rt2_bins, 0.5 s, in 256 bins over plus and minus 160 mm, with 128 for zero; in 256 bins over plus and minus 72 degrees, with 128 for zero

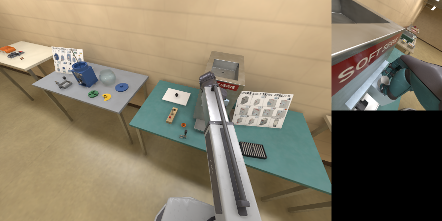R 766 109 343, 24 5 -97, 19 -98 0, 19, tips 14 29 122, 24 63 122, 6 63 122, -8 28 64, -17 31 56. Base. Head 21 48. Camera 28 201 961, 62 24 -75, 36 -93 0

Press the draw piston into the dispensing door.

0 128 128 128 128 128 128 189 125 110 134 130 138 130 128 139 131 129 128 129 128 128 128 128 128 128 128 128
